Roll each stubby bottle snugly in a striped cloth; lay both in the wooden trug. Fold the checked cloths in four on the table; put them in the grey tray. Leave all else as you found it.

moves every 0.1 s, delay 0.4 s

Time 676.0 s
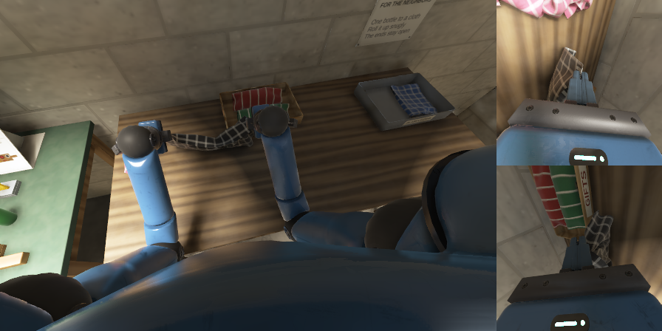C562 R512640366484574565514567427003e546653277 L433640350484575565486433573003e449653257

hold
hold
R500498500 L500499499
R500494500e500495500 L500494499e500495499
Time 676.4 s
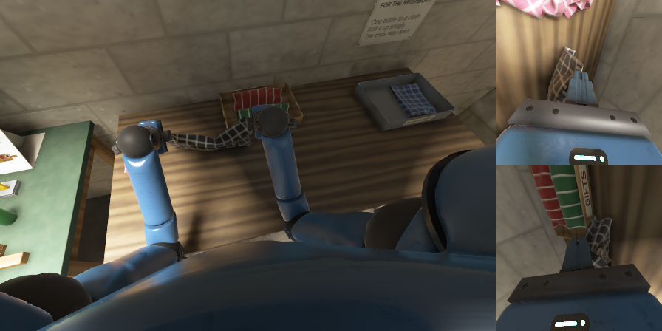C562 R512640366484574565514567427003e546653277 L433640350484575565486433573003e449653257

R500487500e500487499 L500487500e500487499
R500480500e500481499 L500480500e500481500
R500476499e499479502 L500476499e500479502
R500474499e499479503 L500474499e500479503
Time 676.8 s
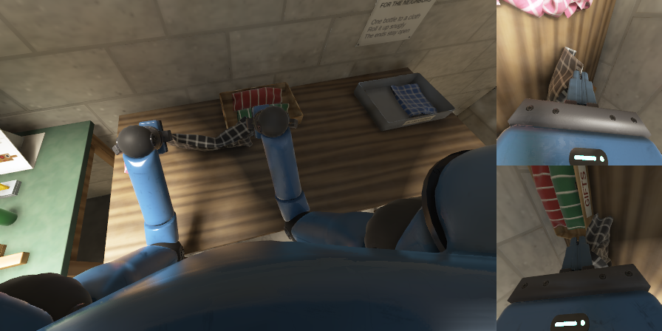C562 R512639366484574565514567427003e546653277 L433640350484575565486433573003e449653257

R500476500e499479502 L500476500e500479502
R500479500e500479500 L500479500e500480500
R500480500e500480500 L500480500e500480499
R500480500e501480499 L500481500e500480499
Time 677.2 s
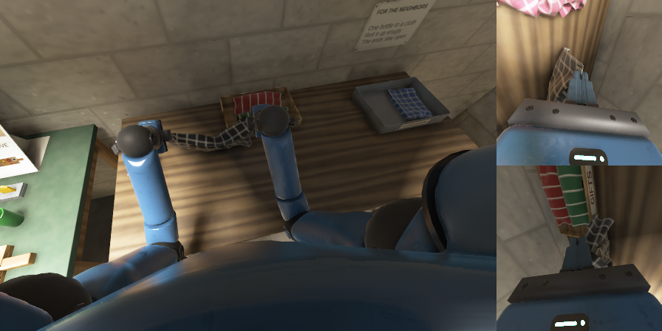C562 R512639366484574565514567427003e545653278 L433639350484575565486433573003e449653258

R500479500e500480500 L500479500e500480499
R500480500e500480500 L501479499e500480499
R500480500e501480499 L501480500e500480499
R500483500e502481496 L500484500e500481496
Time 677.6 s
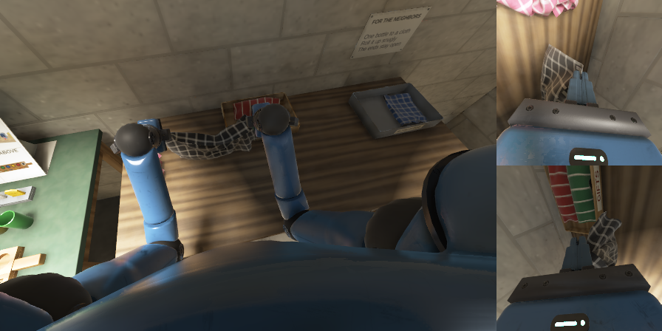C562 R512638366484574565514567427003e545652278 L433638350484575565486434573003e448653258

R500490499e503485495 L500490500e500485494
hold
hold
hold
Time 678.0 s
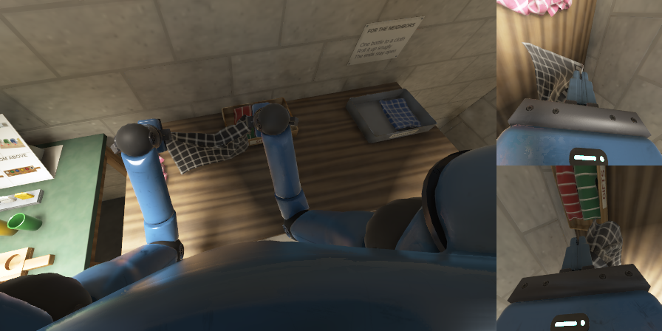C562 R512638366484574565514567427003e545652278 L434638350484575565486433573003e449653258

hold
hold
hold
hold
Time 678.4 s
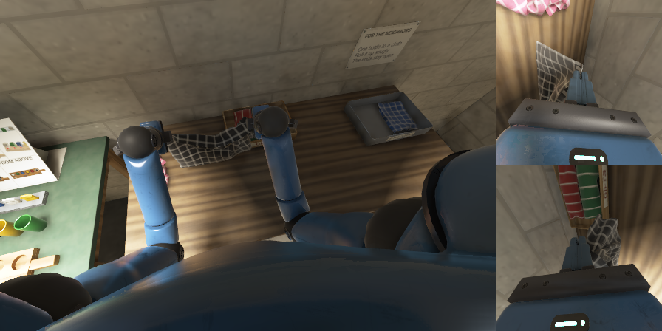C562 R512640366484574565514567427003e546653277 L434640350484575565486434573003e449653257

hold
hold
hold
hold
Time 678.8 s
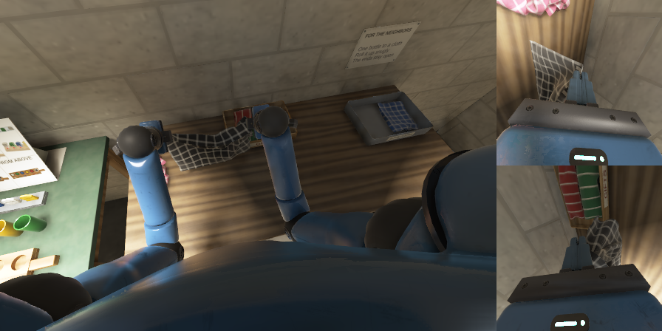C562 R512640366484574565514567427003e546653277 L434640350484575565486434573003e449653257

hold
hold
hold
hold
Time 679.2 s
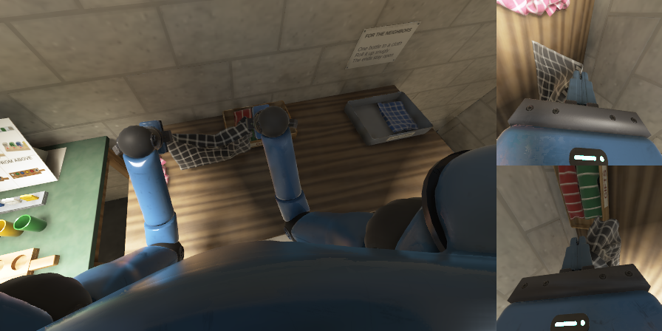C562 R512640366484574565514567427003e546653277 L434640350484575565486433573003e449653257

hold
hold
R502499499 L500499498501500500500
R504499498501500500500 L501499497
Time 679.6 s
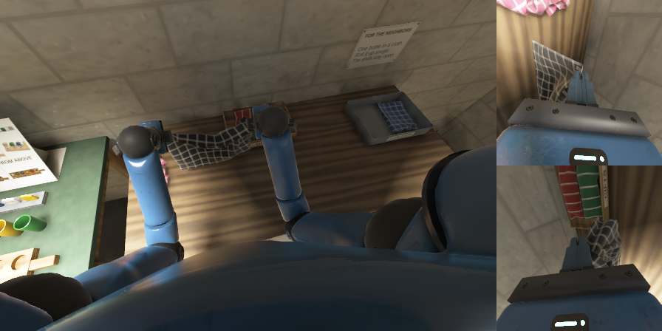C562 R512640366484574565514567427003e546653277 L434640350484575565486433573003e449653257

R507499496 L502499494501500500500
R511499494501500500500 L502499492501500500500
R513499492502500499500 L503499490502500499500
R515500491502500499500 L504499489502500499500
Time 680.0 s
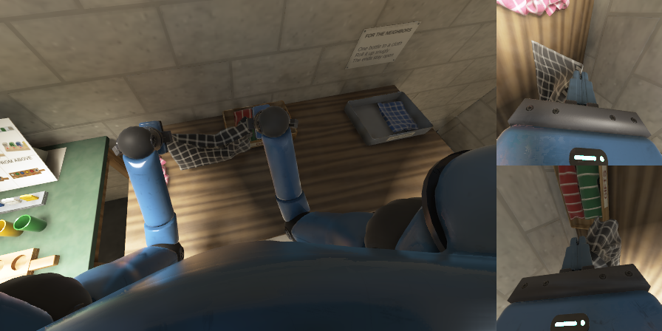C562 R513640365484574565514567427003e546653277 L434640350484574565486433573003e449653256

R515500491502500500500 L503500488502500500500
R515499492502500500500 L503500489502500500500
R515499492502500500500 L503499489502500500500
R514499492502501499500 L503499489502500500500
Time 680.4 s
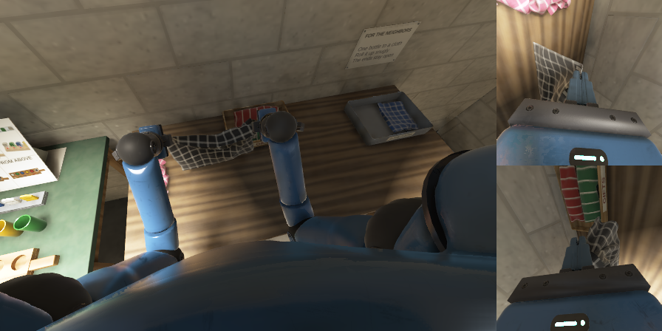C562 R517639363485573567514569429003e548654273 L435639346485573567486431571003e449654253

R513499492502501499500 L503500490502501500500
R511499493 L503499492
R508500495501500500500 L502499494501500499500
R505500498 L501500496
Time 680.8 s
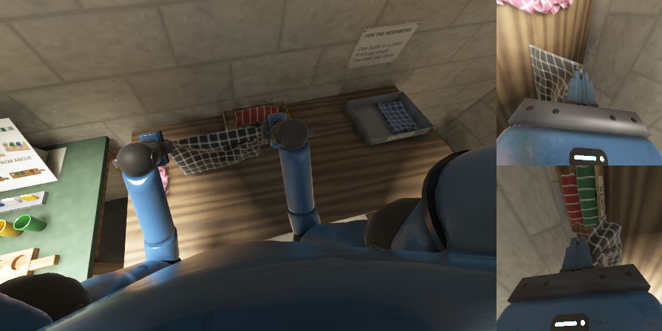C562 R524639359485571569514571431003e552655267 L436639341485571569486429569003e450655247

hold
hold
R500500500
hold
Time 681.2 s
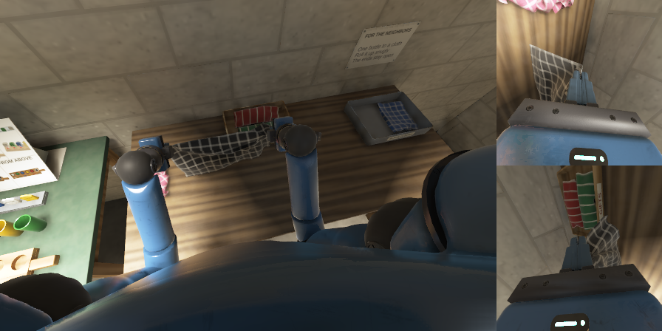C562 R528639357486569570514572432003e554656263 L437639338486570571486428568003e450656242

hold
hold
hold
hold
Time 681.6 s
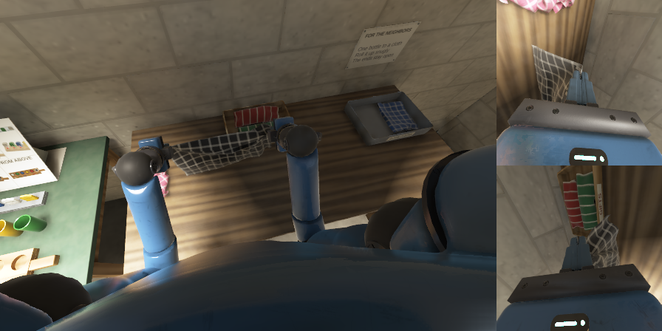C562 R529639356486569570514572432003e554656262 L437639338486570570486428568003e451656241

hold
hold
hold
hold
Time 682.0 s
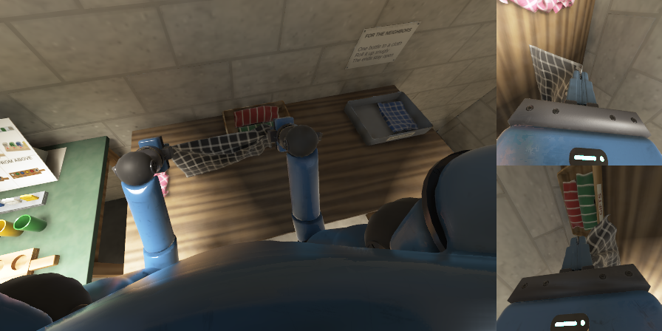C562 R529639357486569570514572432003e554656262 L437639338486570570486428568003e450656241

hold
hold
hold
hold
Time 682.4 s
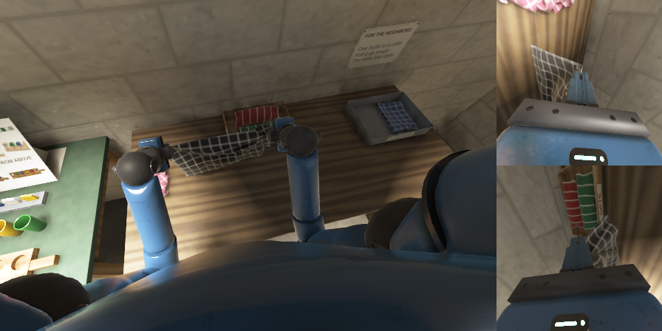C562 R529639357486569570514572432003e554656262 L437639338486570570486428568003e450656241

hold
hold
hold
R499503500 L500502500
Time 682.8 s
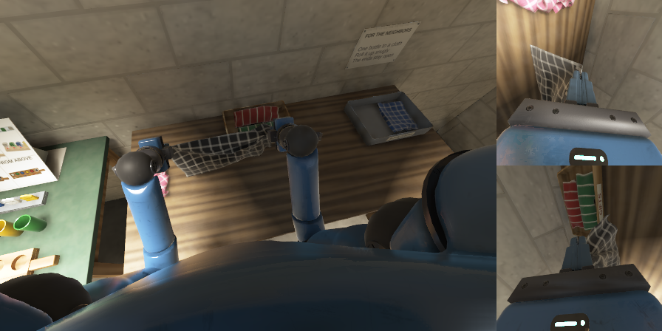C562 R529639357486569570514572432003e554656262 L437639338486570570486428568003e450656241

R499507501499500500500 L501505501
R497514503498499500500 L501509502499499500500
R495520505498499500500 L500513502
R494525506498499499500 L500518503498499500500
R494527506497498499500 L501520504498499499500
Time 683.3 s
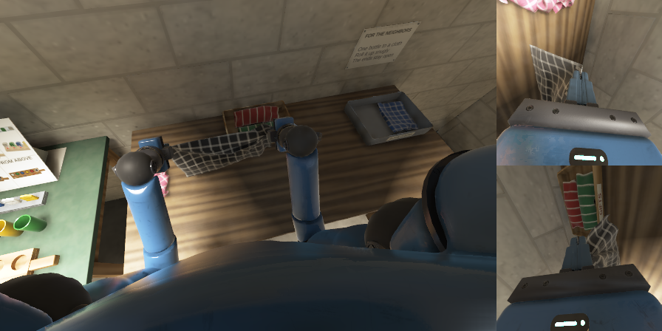C562 R529640357486569570514572432003e554656262 L437640338486570570486428568003e451656241

R494528506496498499500 L501520504498499499500
R494529505496499499500 L501520503498499500500
R494529503496499499500 L501521501497499500500
R496528500496499499500 L501523499496499499500
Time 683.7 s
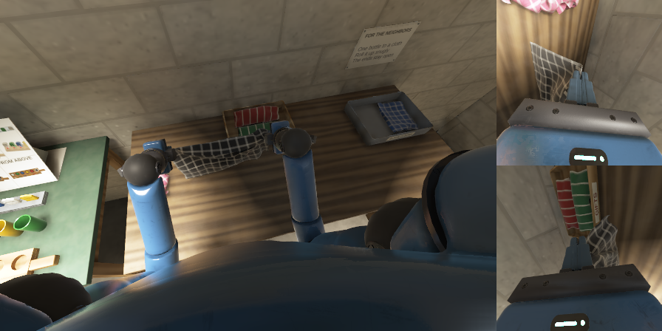C562 R527648359485572568515570430003e555656260 L437646339485571569485430569003e451656238

R498527496495499499500 L502524495496499499500
R499527493494500499500 L502525493496499499500
R500527491494500499500 L502527491495500498500
R501528489493500498500 L503527490494500498500
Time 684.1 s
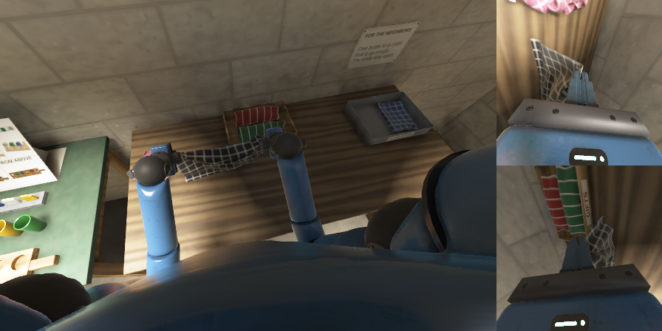C562 R524662361485576563518565426003e555656258 L438655340485574566483432572003e451657236

R501527488492500498500 L503526489494500499500
R501525487492500498500 L503525488494500499500
R502524485491500498500 L503523486493500498500
R503523484491500498500 L503522484493500498500
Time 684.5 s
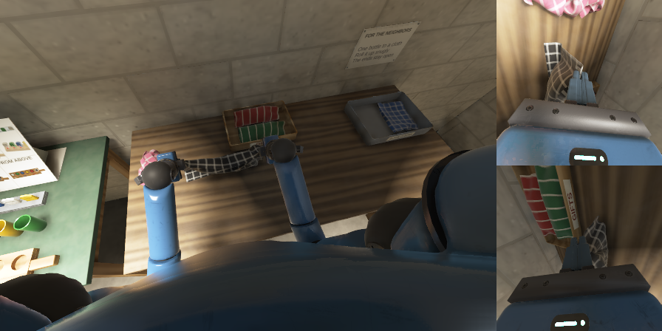C562 R523674358486581556520558421003e556657256 L439667338486578560481438576003e451657231

R503522482490500498500 L503520483492500498500
R503521481489500497500 L503519483492500498500
R503520481489500497500 L503519482492500498500
R503520481490500498500 L504519482491500498500
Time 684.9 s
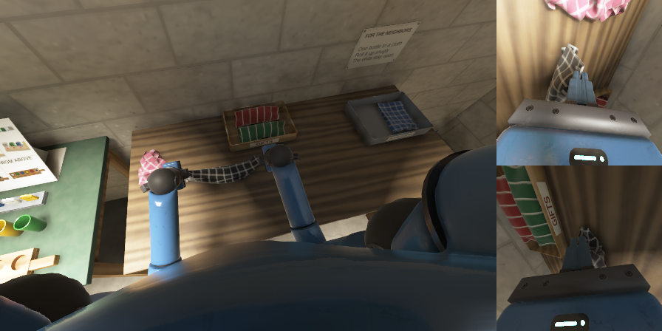C562 R524686352489588546521547414003e557657254 L440678332487584552480446582003e452656227

R503519481490500498500 L504518483491500498500
R504517482490500498500 L503516483492500498500
R504515483491500498500 L503515483493500498500
R504514483491500498500 L504513483493500498500
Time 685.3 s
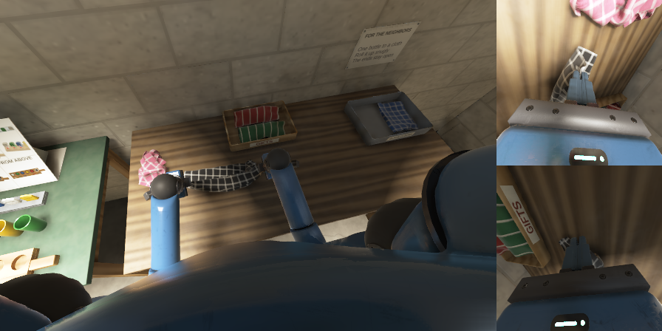C562 R526695344493595531523532408003e557657253 L442687325490590542478457588003e452656223

R504513483491500498500 L504512483493500499500
R504513483492500498500 L503511484493500499500
R503512485493500498500 L503510485494500498500
R503510487494500498500 L502509487495500498500
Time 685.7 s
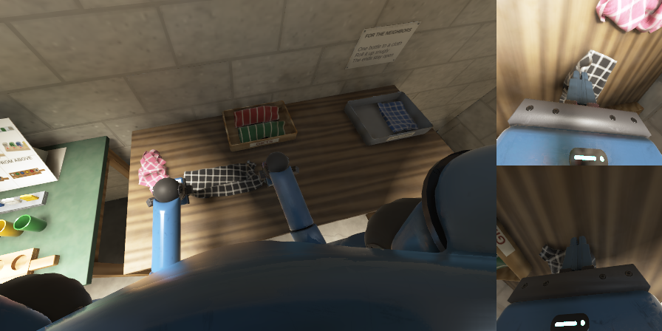C562 R527703336496598517523517404003e558657252 L443695317493595531477469592003e452656221

R502506491496500499500 L501507491496500499500
R501503495497500499500 L501504494
R501502498
hold
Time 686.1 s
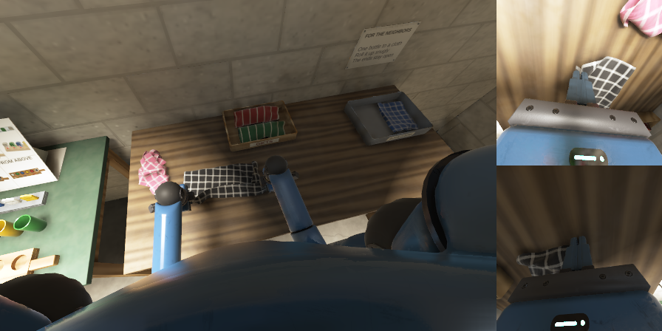C562 R529709329499600505524505403003e558657252 L445700310495598521476479595003e452656219

hold
hold
hold
R500502498500500500510
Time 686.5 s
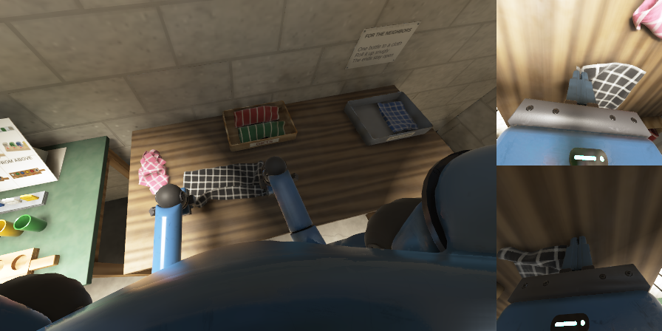C562 R529711327500600500524500403004e558657252 L445702307496598517476482596003e452655218

R501502497500500500509
R501501496
R501502495500500500518
R501500496
R501499495500500500518
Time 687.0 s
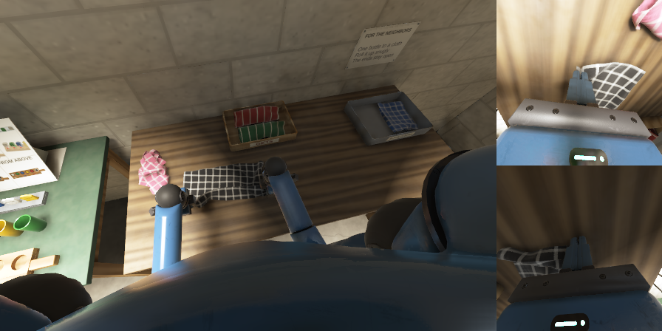C562 R530711326500600501524500403004e558657252 L445702307496598517476482595003e452655218

R501499495
R501499495500500500523
R502498496
R502495497
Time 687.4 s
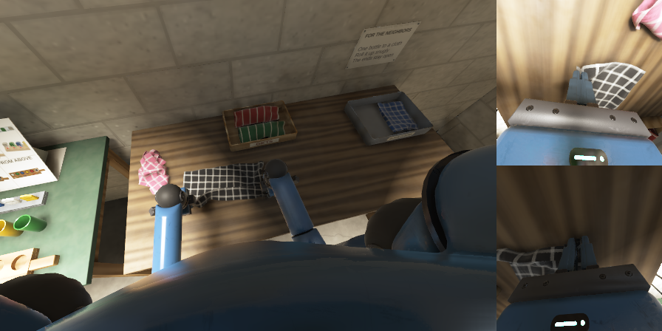C562 R530711324500600500524500403013e559656250 L445702307496598517476482595003e452655218

R502490498
R502485499
R502483500
R503483500
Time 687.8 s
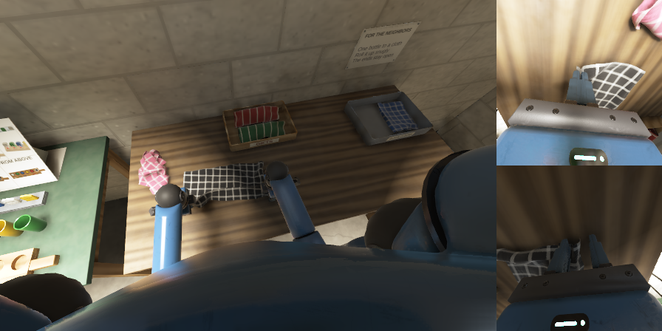C562 R531711322500600500524500403037e559656248 L445702307496598517476482595003e452655218

R502487500
R501491500
hold
hold
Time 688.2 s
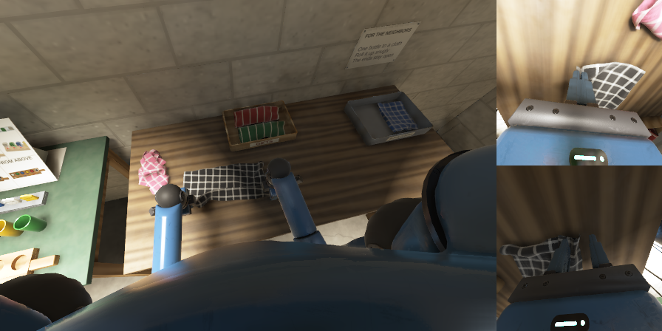C562 R532704322500600501524500403037e559656247 L445702307496598517476482595003e452655218

hold
R498503501
R496506503500500500497
R493510504
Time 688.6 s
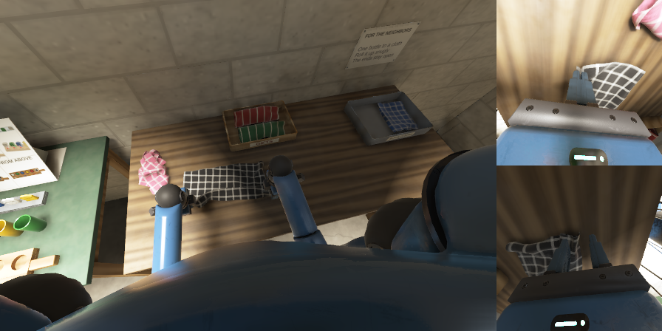C562 R532701322500600500524500403037e559656248 L445702307496598517476482595003e452655218

R492513504
R494514503
R496513502
R498512501
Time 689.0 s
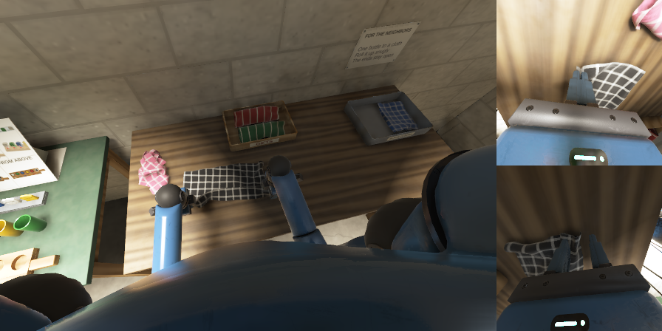C562 R531703323501600500524500403037e559656248 L445702307496598517476482595003e452655218

R500510500500500501494
R500507499
R500504499500500500493
hold
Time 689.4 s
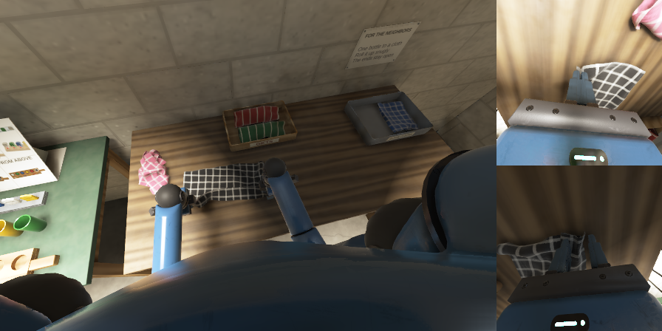C562 R528709324501600500524500403034e559657250 L445702307496598517476482595003e452655218

R500500499500500500493
R501500498
R501500498500500500494
hold
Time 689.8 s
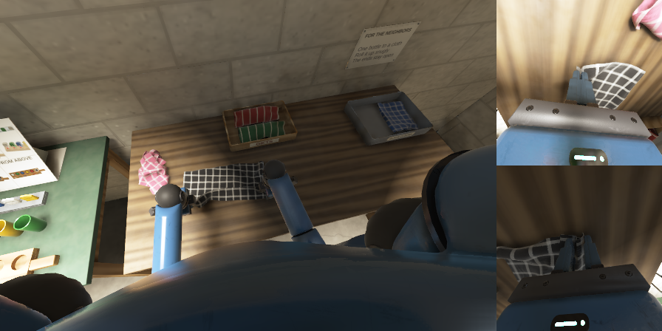C562 R528712324500600500524500403021e559656250 L445702307496598517476482595003e452655218

R500500499500500500497
hold
hold
hold
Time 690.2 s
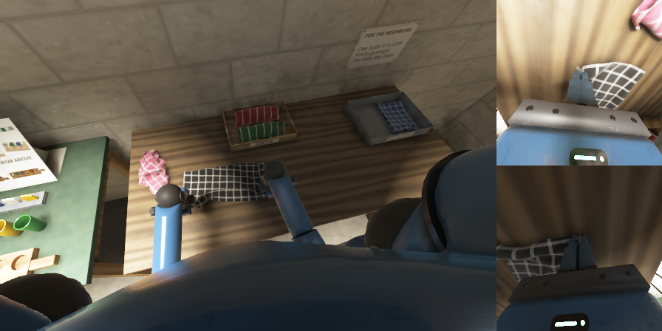C562 R529712323500600500524500403008e559656249 L445702307496598517476482595003e452655218

R501501498500500500497
hold
hold
hold
hold
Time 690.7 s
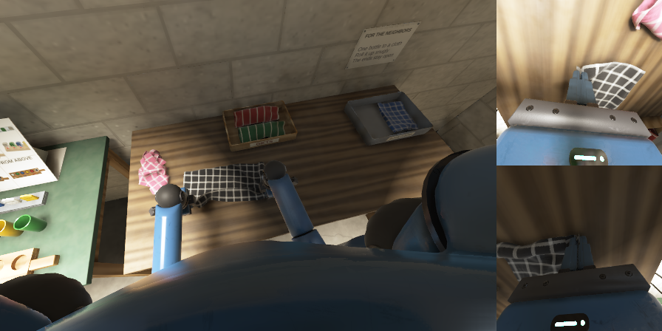C562 R529711323500600501524501403004e559656249 L445702307496598517476482595003e452655218

R500501499500500500504 L500499500
R501498499 L500498499
R502493499501500500500 L500496499
R502488500503500501500 L500494499501500500500
R502485500505500501500 L500492499502500501500
R503483500506500501500 L499490499502500501500
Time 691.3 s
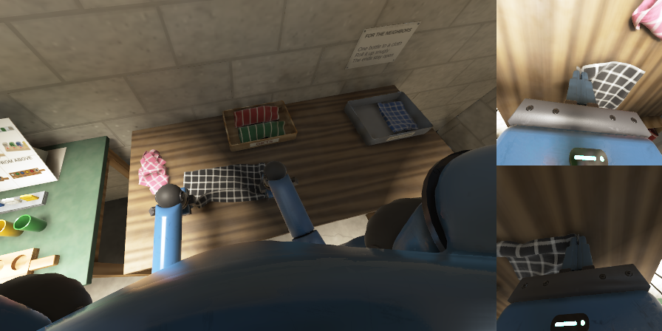C562 R529711323500600501524501403004e559656248 L445702307496598517476482595003e452655218

R503481502507500502500 L499489500503500501500
R502479505508500502500 L499487501505500501500
R502477507510500502500 L498484504507500501500
R501475508511500503500 L497482506508500502500
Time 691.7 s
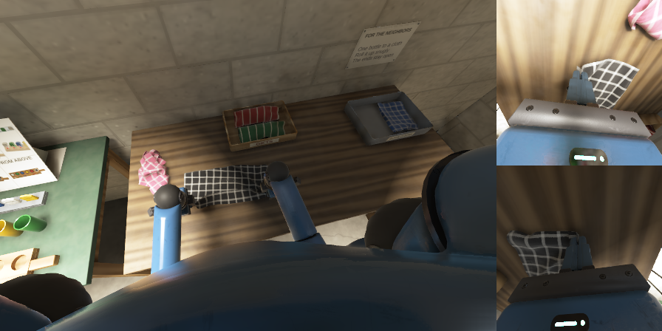C562 R530706323499600507524507403004e560656246 L445699307495598519476480595003e452655217

R501474509512500503500 L497481506508500502500
R501474510513500503500 L498481507509500502500
R501477509512500503500 L498483506508500502500
R501481508510500502500 L498485505507500502500
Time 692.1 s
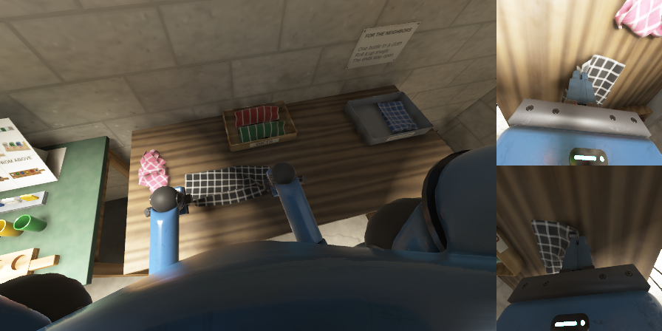C562 R531696325495598520523521405004e562656241 L444692308494596528477472593003e452655214

R500486506507500501500 L498489504505500501500
R500491503504500501500 L499493503503500501500
R500496502502500501500
hold
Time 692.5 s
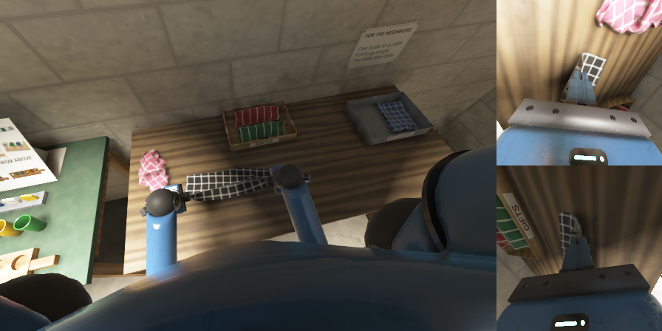C562 R531685329491592537522539410004e564655236 L443684311491592539478460589003e452654212

R500500500
hold
R500500499
R501504497499500500500 L501503497
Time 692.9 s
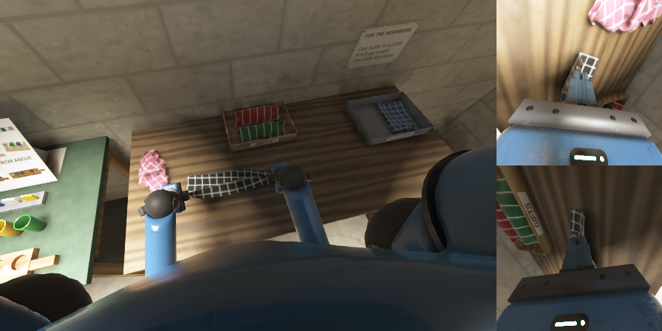C562 R531682331489590543521544413004e564654235 L443682312490590543479456587003e452654211

R502508494497500499500 L502507494498500499500
R504514490495500498500 L504512490497500499500
R505519487493500498500 L505515487496500499500
R506522485492500498500 L505517485496500499500
R506522484492500498500 L506518485495500499500
R506520484492500498500 L506516485495500499500
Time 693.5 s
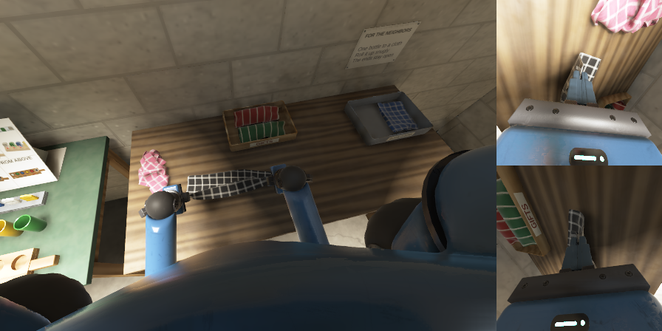C562 R531684329490591541522542412004e565654234 L443683310490590542478457588003e452654209

R505518485492500498500 L506514485494500498500
R505517485492500498500 L505513485494500498500
R505517485491500498500 L505512485494500499500
R505516484491500498500 L506511485494500499500
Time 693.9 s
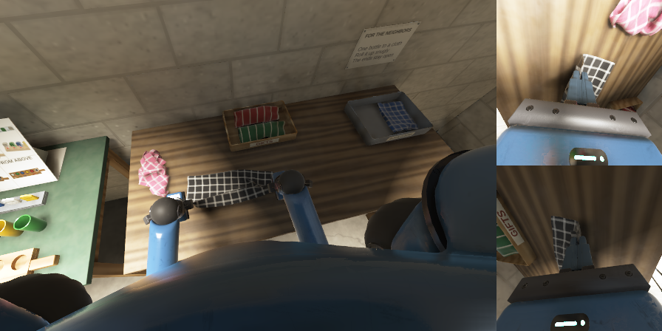C562 R534693323493595530523531408004e565654232 L446691304491593535478464590003e452652205

R505515484492500498500 L506511486494500498500
R504514486493500498500 L505509487495500498500
R504513487493500499500 L504507488496500499500
R503511488494500499500 L504506489497500500500
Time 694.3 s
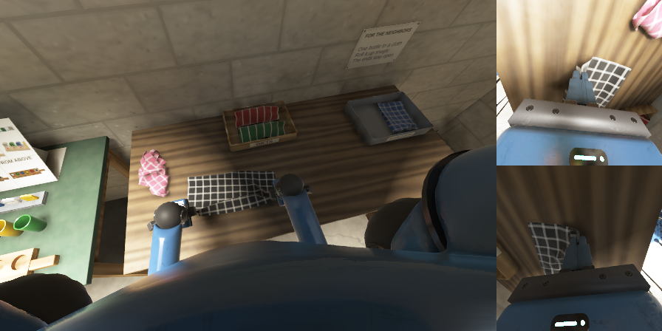C562 R536701316496598518524518405004e565653231 L448697297494596527477472593003e451651202

R503510488495500499510 L503505490498500500500
R502507490496500499505 L502504493498500499500
R502504492498500499512 L502502496
R502502494 L501501498
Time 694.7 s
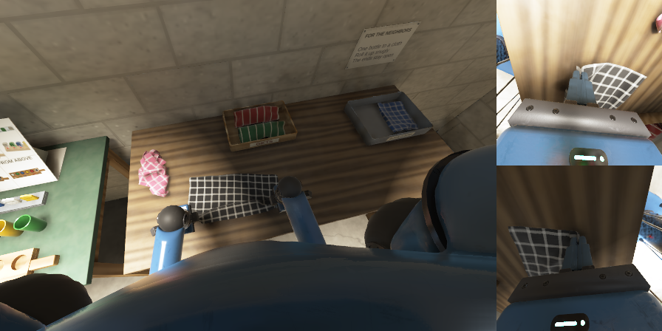C562 R538707310498600506524506403004e565653230 L450701292496598520476480595003e450651200

R501501495499500500522
R501499495
R501499496500500500507
R501496498
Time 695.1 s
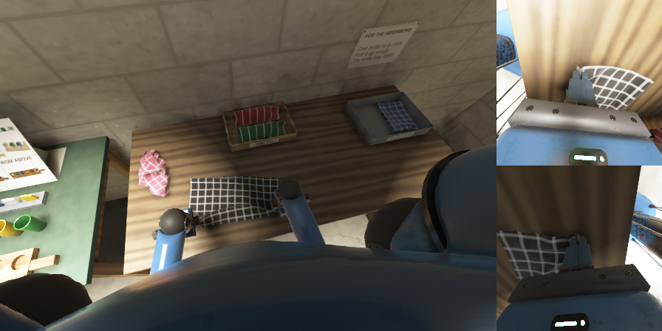C562 R539711305500600501524501403004e565653229 L452703288496598517476483596003e450650199

R501492501
R501489505
R501487507500500500503
R501489506
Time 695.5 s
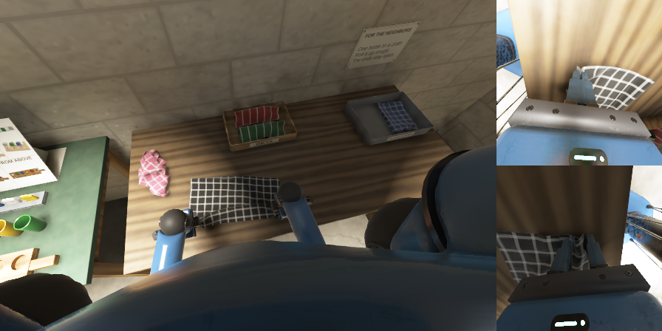C562 R540711303500600500524500403031e566652228 L452703288496598517476483596003e449650198

R501492504
R500496502
hold
hold
